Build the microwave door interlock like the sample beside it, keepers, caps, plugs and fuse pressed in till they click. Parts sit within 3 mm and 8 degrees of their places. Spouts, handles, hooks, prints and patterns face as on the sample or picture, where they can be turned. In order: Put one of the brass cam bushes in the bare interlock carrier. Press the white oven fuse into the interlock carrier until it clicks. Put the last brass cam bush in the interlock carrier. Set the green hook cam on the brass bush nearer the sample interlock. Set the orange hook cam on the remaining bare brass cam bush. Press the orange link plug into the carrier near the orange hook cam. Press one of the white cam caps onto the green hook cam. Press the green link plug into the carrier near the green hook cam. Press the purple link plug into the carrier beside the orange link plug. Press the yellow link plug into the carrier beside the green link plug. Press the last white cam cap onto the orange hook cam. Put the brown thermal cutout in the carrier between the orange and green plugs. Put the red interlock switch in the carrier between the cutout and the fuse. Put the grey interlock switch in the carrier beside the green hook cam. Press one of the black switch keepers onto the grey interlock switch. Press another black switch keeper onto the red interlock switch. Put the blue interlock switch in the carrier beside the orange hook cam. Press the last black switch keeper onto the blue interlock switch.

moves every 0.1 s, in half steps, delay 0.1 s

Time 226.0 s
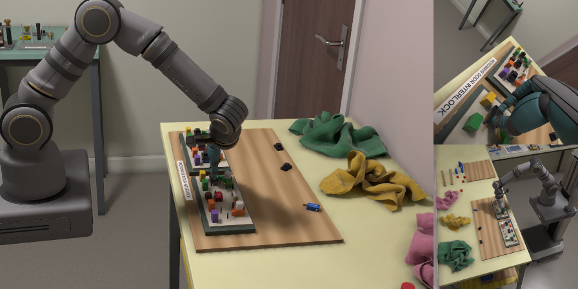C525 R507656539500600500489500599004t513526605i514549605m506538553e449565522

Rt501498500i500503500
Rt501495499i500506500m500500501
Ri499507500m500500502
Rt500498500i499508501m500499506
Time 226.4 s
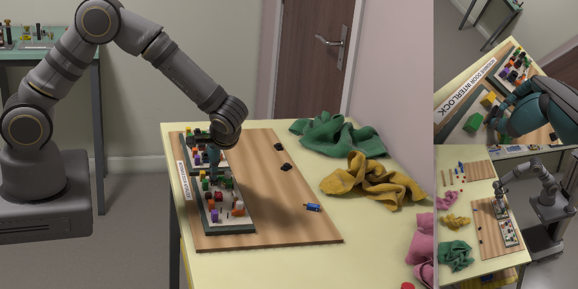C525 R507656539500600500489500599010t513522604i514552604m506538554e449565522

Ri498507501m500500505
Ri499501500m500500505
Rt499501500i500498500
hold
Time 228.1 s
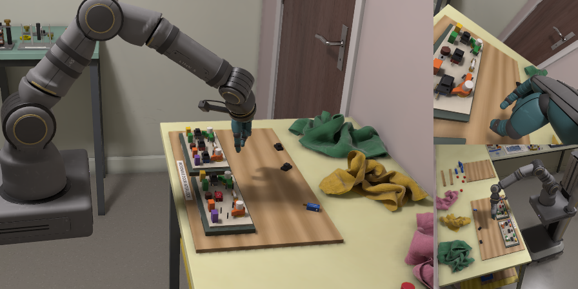C525 R526648563499600500541501591011t512522604i513556606m505537562e448566531

R562500580500544498500
R562500580500544498500
R564500580500544498500e515546565
R562502580500544498500
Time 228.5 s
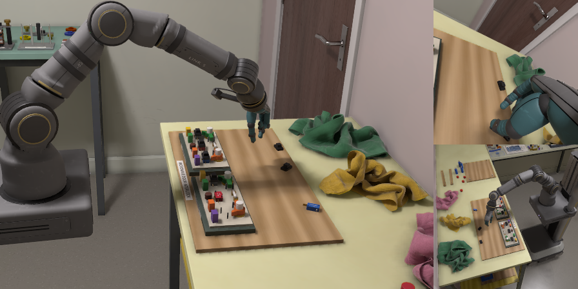C525 R537648578499600500564500577011t512522604i513556606m505537562e451573540

R562508578500544500500
R560514574500544498500
R555522569500544498500
R544532558500544498500
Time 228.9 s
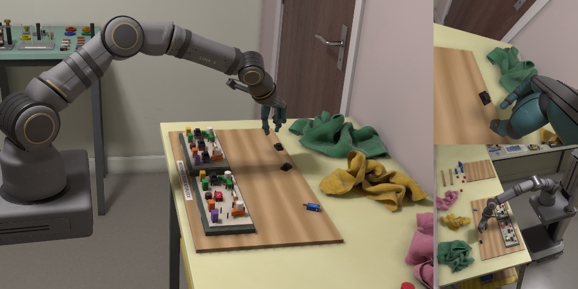C525 R547650591499600500582501557011t512522604i513556606m505537562e455585552

R532540543500544498500
R521542524500544498500
R511536513500542498500
R505522506502528498500
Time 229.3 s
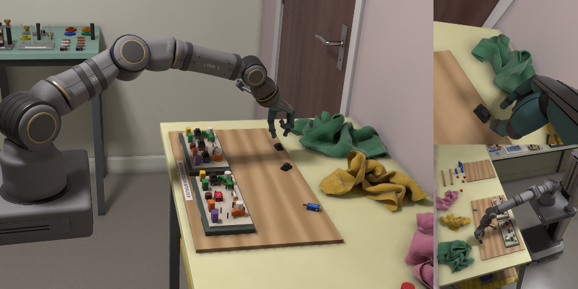C525 R552657597500600500594500534011t512522604i513556606m505537562e456597559

hold
R502502498500504500500
hold
hold
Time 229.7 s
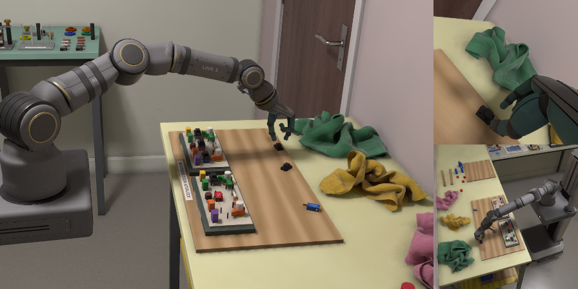C525 R552658598500600500596500528011t512522604i513556606m505537562e455599560

hold
R498508504500498500500
R499518512500496500500
R499522512
R501520506
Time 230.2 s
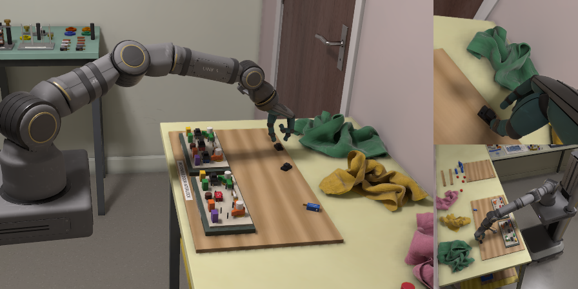C525 R552660599500600500596500529011t512522604i513556606m505537562e456601560

R500518500
R500516498
R500510498
hold
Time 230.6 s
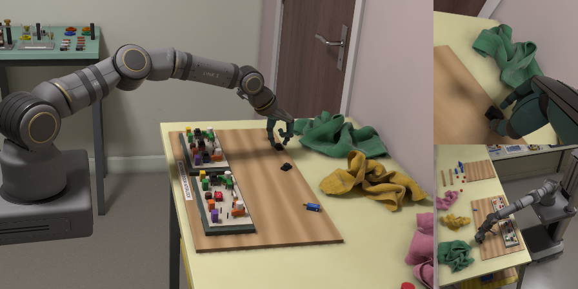C525 R552663600500600500596500529011t512522604i513556606m505537562e456602561

R500500498
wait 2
Rt500504500i500494500
hold
Rt500504500i500494500
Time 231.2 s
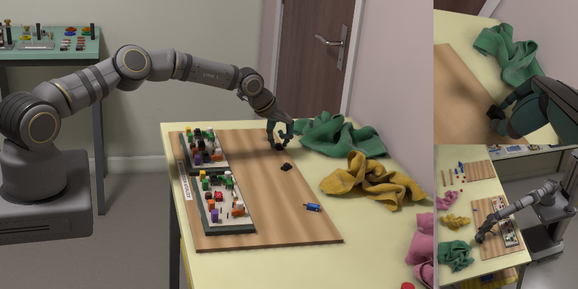C525 R552664600500600500596500529008t513524604i513554606m505537562e456602561

Rt500504500i501494500
Rt500504500i501494500
Rt500501500i500497499
Rt501505498i501493497m500499499
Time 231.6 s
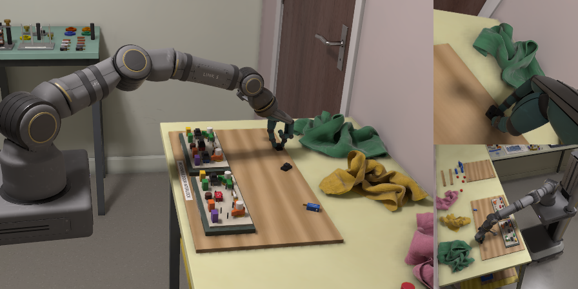C525 R552664600500600500596500529003t513527605i513549606m505537562e456602561

Rt501508497i502491496m501500497
Rt501509497
Rt501512497i502490497m500500497
Rm500500497
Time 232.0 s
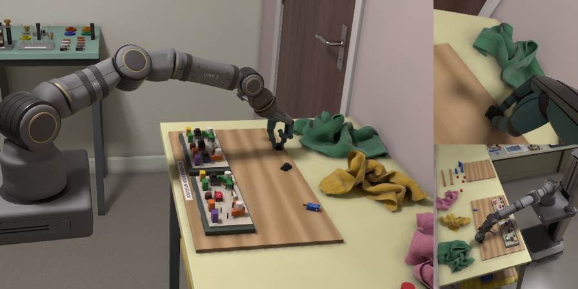C525 R552664600500600500596500529002t513527604i514547605m506537559e456602561

Rt501511497i501489496
Rm500500497
hold
R500496498
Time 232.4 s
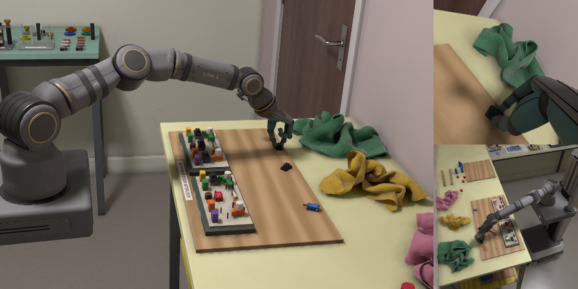C525 R552664600500600500596500529002t513528604i513547605m505537556e456602561

R500492498m500500498
R500480498
R500462498
R495442486
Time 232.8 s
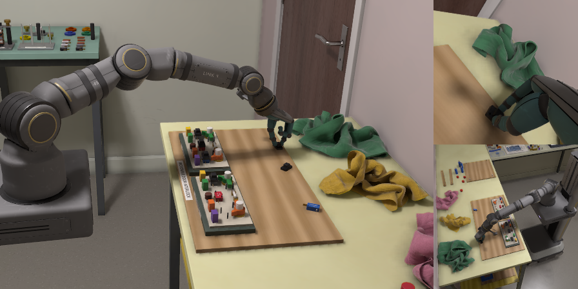C525 R552662600500600500596500529002t513528604i513547605m505537554e456600560

R485424467500502500500
R470426439500504500500
R455442412500506500500e440398488
R443464391500508500500e437398476
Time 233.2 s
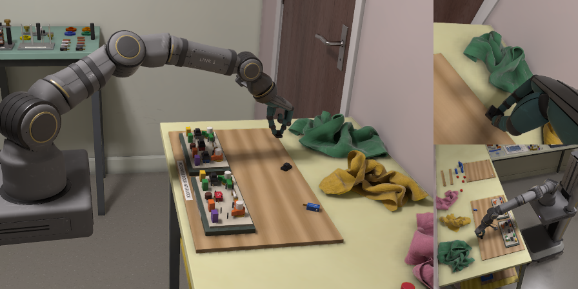C525 R549650593500600500596500528002t513528604i513547605m505537554e449586559

R438482380e440404464
R435494378500506502500
R435500376500506502500
R435502378500508502500
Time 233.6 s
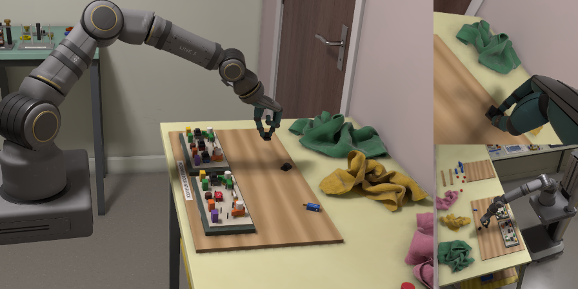C525 R538646573501600501597499524002t513528604i513547605m505537554e440570551

R435502378
R435500378498506500500
R437500376498506500500
R437502378498508502500
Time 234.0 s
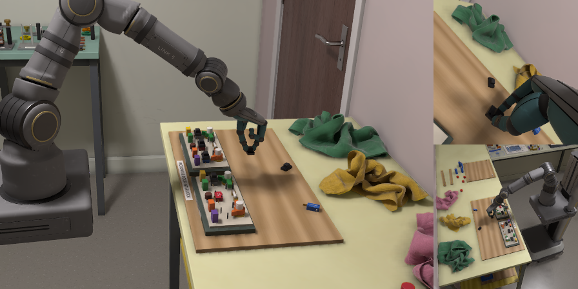C525 R526647551501600501598499520002t513528604i513547605m505537554e432559537

R437504378
R440510385500506502500
R447518395500506500500
R460528420500506500500
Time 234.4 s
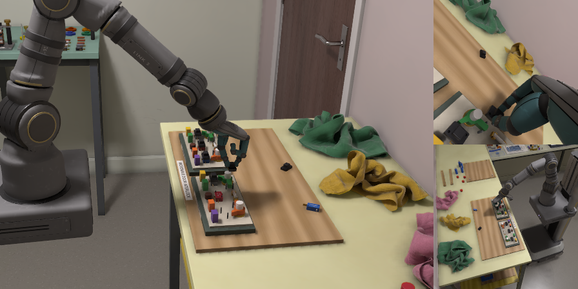C525 R515648530500600501599500517002t513528604i513547605m505537554e426554524

R475538448498506500500
R489536473
R497524488
R500510496
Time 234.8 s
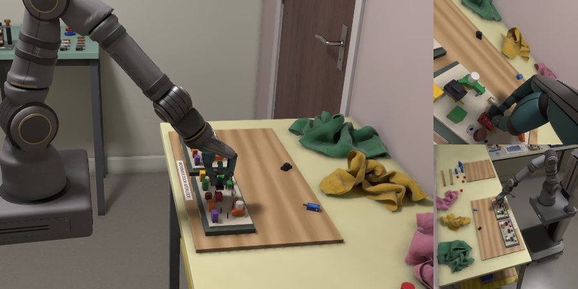C525 R511653521501600500599499514002t513528604i513547605m505537554e427555521

hold
hold
hold
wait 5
R502502500500498500500
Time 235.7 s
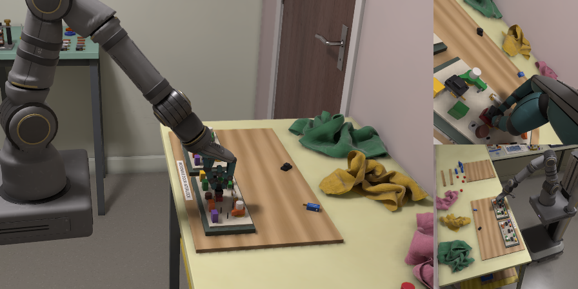C525 R510654521500600500599500514002t513528604i513547605m505537554e427555521

R502506500500496500500
R502508500
R502508500
R502508500500498502500
